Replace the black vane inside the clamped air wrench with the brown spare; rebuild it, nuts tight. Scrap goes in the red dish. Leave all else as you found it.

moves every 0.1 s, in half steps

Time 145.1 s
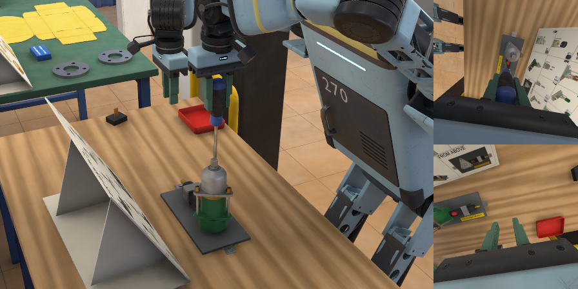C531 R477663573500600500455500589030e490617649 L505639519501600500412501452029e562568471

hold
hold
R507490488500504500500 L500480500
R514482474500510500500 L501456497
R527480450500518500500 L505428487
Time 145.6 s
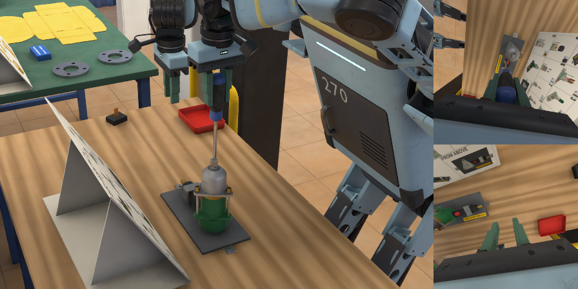C531 R478661571500600500457500590030e489616647 L505637520501600500414501450029e563567471

R538482428500526500497 L514414471e535472488
R548486407500536500500 L530420438500502500500e554470463
R555492392500544500500 L547436405500504500500e564486427
R559496387500550500500 L556464384500504500500e572502407
R560500386500554500496 L560488375500504500500e575520400
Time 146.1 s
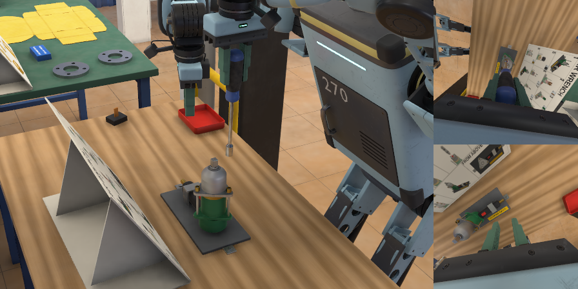C531 R491658546500600501493499600027e482612622 L514617500500600500412500452029e577562457

R560506389498554501500 L560508375500504500500
R558510390498554501500e507490386 L561518376500504500500
R556514391497552499500e517492387 L559528377500504500500e574558410
R556518394497548499500e524498389 L559536380499504498500
R549528406500540500500 L554544391499504498500
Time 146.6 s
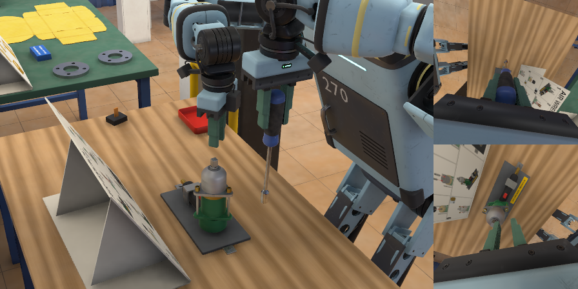C531 R507661516500600500541500591023e485611590 L530623467500600500411500455029e598575432

R540534424500530500500 L546544408
R524536454498518501500 L532538437500502500500
R511534480498510501500 L518532463
R502520496 L504518485
L501506497
